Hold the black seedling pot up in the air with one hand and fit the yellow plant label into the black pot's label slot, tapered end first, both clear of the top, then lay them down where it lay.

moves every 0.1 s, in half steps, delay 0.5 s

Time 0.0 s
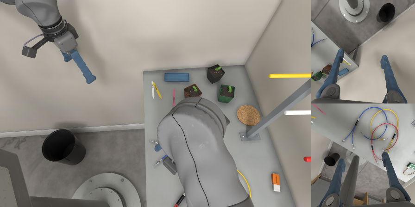C562 R510628273500600500571500429124e525575191 L428627354500600500429500570124e348541368

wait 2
L498502506500496498500
L495504514500492496500
L489506527500484494500
L484510537500478490500e452544510
L480516545499472488500e441562515
L478522551499468486500e431580515
L478530551497462484500e429594515
L482540549497458482500e429610514
L488550543495456480500
L496558536491456480500
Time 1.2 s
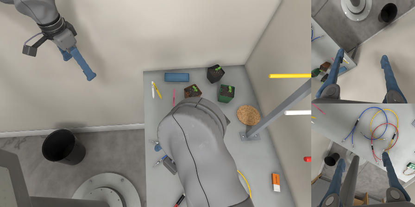C562 R510628273500600500571500429124e525575191 L427628357503600500424502565124e344544369

L507566524489458479500
L521570513487460479500
L536572496485462479500e492666500
L549570486485466481500e510658498
L563564473483470481500e528654495
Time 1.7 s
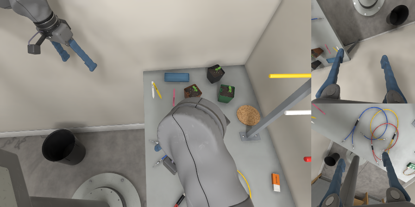C562 R510628273500600500571500429124e525575191 L422636368516599500410515540124e327569373

L572556462485474481500e542646492
L578546456485478483500e552632489
L580536450485482483500e557618487
L576526450487486485500e559600487
L570518453489488487500e555582487
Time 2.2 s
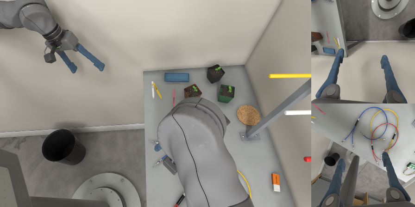C562 R510628273500600500571500429124e525575191 L428650369531595496406532512124e326602373

L558512459492492490500e550564490
L546508468494494492500
L531504478496496494500
hold
hold
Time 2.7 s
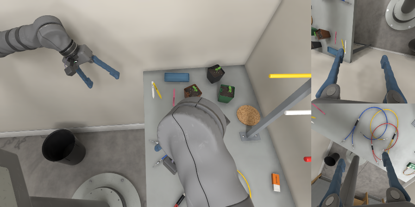C562 R510628273500600500571500429124e525575191 L442658361542590491409542496124e334622371

hold
hold
L512504501498498504460
L526510505498496508460
L551520512497490514460
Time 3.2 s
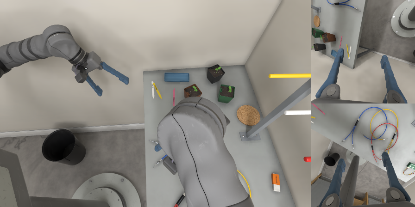C562 R510628273500600500571500429124e525575191 L451659355547588489412546490124e342631370

L571530517495486520460
L589536522493482526460
L601540523493482530460e653488519
L607540525494480532460e657468518
L609540525494480534460e655452512
L607542525494480532473e650448503
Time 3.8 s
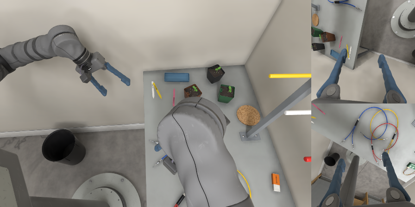C562 R510628273500600500571500429124e525575191 L456661356543590490410542487084e352633371

L603544525493480530500e644448491
L591552524495482526500e627462480
L579558520497484522500
L563566515499488516500e589488470
L551566512498492510500e569496471
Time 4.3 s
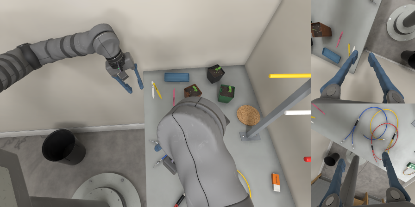C562 R510628273500600500571500429124e525575191 L476670361524596488406520473014e383627374

L534558508498494506500
L522544507
L512526503
hold
hold
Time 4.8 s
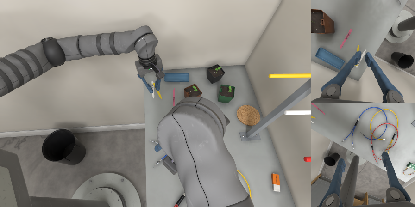C562 R510628273500600500571500429124e525575191 L493681365508599487407502462013e406621369

hold
hold
L500508500
L500516500
L500524500
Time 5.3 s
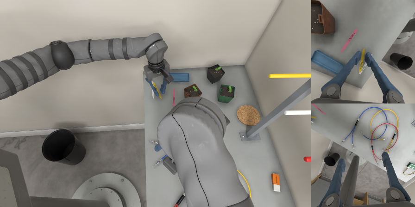C562 R510628273500600500571500429124e525575191 L497688366506599486408500460013e410622367

L498528498
L498526498
L500524500
L500518500
L500520500500500502493
L500522500
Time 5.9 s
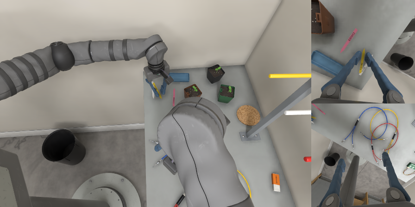C562 R510628273500600500571500429124e525575191 L497690366506599486408500460013e410624366

hold
L500522500500500500500
hold
hold
hold
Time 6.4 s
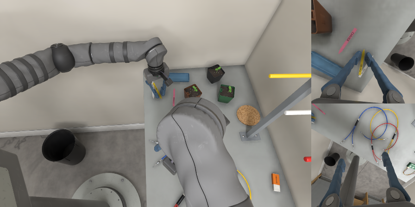C562 R510628273500600500571500429124e525575191 L497692366506599486408500460013e410624366

hold
R498506510504502500460 L498514500
R495510522512504501460 L498508500
R490520543522508503460 L500494498498498500500
R487530559532512502500 L500476498498496500500
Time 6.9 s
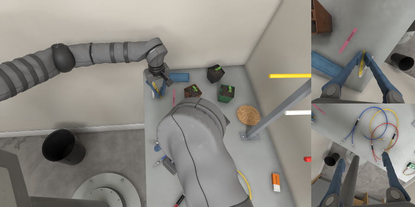C562 R510628272500600500571500429124e525575191 L497692366506599487408500460005e410624366

R484536573540514502460 L502456496494490498500
R482538579546516502460 L506440494488482497500
R480540583548516504460 L510438490482474497500
R480540585548518504460e498598490 L511440487476466497500
R480540587550518504460 L513440485474460495500
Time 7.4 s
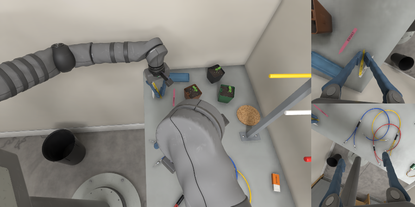C562 R509630277499600507569506428113e525580191 L497692366506599486408500460005e410624366

R480538587550518504460 L513442483472458495500e488510503
R480538585550516504480 L515442483472458495500
R480538585550516504500 L517444479472458495500
R480538585550518504500 L521448477472458495500
R478538585550518504500 L527454473472458495500
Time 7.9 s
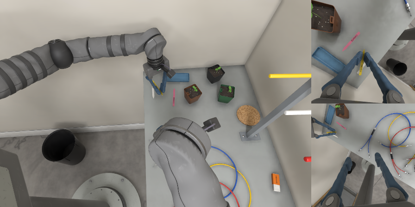C562 R506637291500594533561526426068e526593190 L498682364510597479414498449005e409621368

R480538585550518504500 L530458468472458495500
R480538585550518504500 L534460464472458493500
R480536583550518502500 L536462462472456493500
R480536583550518502500 L536464464472456493500e497544478
R484538581548518502500 L534466464472458495500e499544474
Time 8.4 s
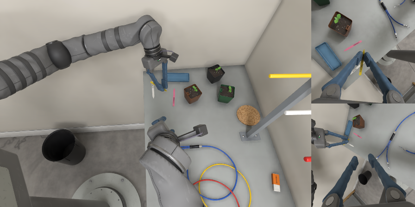C562 R501646310504576564550554433024e521617190 L502669360523591464435487425005e406624368

R488538581546516502500 L532466468474462495500
R496538574542514502500 L527472473478470497500
R501538568536512500500 L519480481484478497500
R505532554526510501500 L511490487492486498500
R504524540518508501500
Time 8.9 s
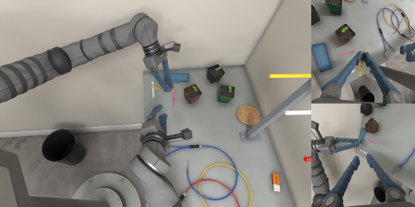C562 R498652325511554583543573447024e512636193 L508662354536583457456474414005e405630366

R503514524 L502498498
R503508512506502500500
hold
hold
hold
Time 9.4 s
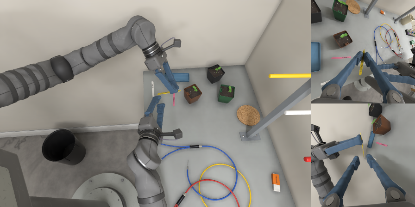C562 R497660340518531593537586464024e497656198 L513657349547575454474463411005e405636362

hold
R502502510498502500500
R505506522496502500500
R508510536496502502500
R508512542496502502500
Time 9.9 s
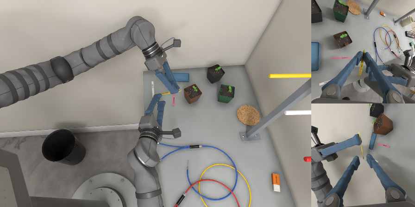C562 R497662343520527594536587468024e493659200 L513657348548575455475463411005e405636362

R508512538496502502500
R505508528
R505506516
hold
hold
R500500500500500500476
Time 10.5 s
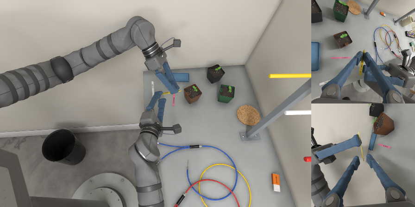C562 R499663347520528594535587466024e492659204 L513657349548575455475463411005e405636362

hold
hold
hold
hold
hold
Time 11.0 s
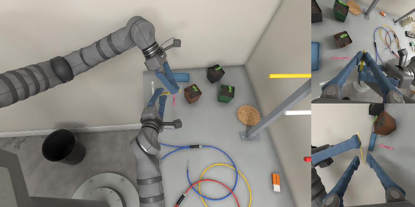C562 R499664351521530593535587465024e492658208 L513657349548575455475463411005e405636362

hold
hold
L500500500500500500516
hold
hold
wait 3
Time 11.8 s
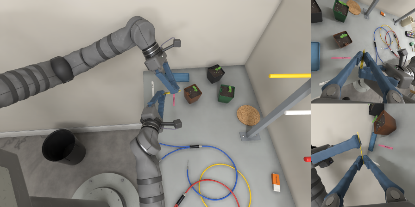C562 R499664351521530593535587465000e492658208 L513657348548575455475463411005e405636362

L498498502500500500540
L496492504500500500540
R502498498500500502500 L497486512502498498540
R506492492500500508500 L503482522504494496524
R515482479499500518500e531476480 L518484533508486494500
R524472465499498530500 L536490542512478491500
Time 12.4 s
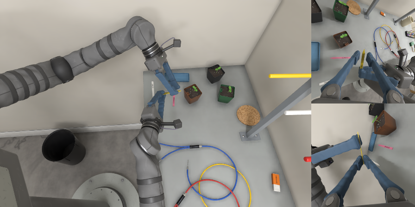C562 R499664351521530593535587465000e492658208 L513657348548575455475463411022e405636362

R532464452498496540500 L552496549515470489500
R535456444498494546500 L565502555517466487500
R539452442498494550500 L569506559519464487500e517506487
R541450440499494552500 L571512559521462487500e514498493
R541452440499494552500 L571518557521462485500e512494497
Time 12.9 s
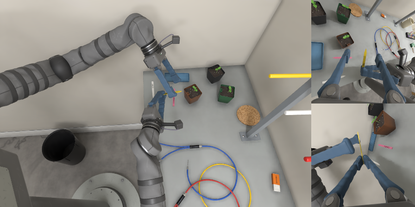C562 R500663350520530593531588465000e493657207 L513655351550575458477465409086e404635363

R539452440497494552500 L571526555523460485500e510494500
R539452440497496552500 L567536555521460485500e512494495
R541450440497496552500 L565540553521460485500e516494493
R541450440499496552500 L565544553521462485500e521494489
R543450440499494552500 L565546551521462485500e531494484
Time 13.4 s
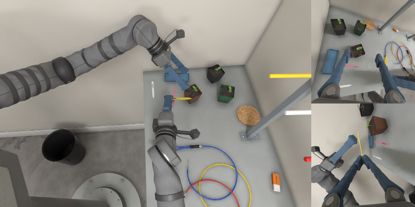C562 R508654338506536593501593464000e508643194 L527655363564574482498478402086e408635360

R541448442499494552500 L562552549521464485500e539494478
R539448444500496550500 L560556541519468487500e543476484
R532454450500496544500 L550554534515474489500e544462492
R524466461500496534500 L537546526512482491500e538458496
R515478473499496524500 L523532519508488494500e528466499
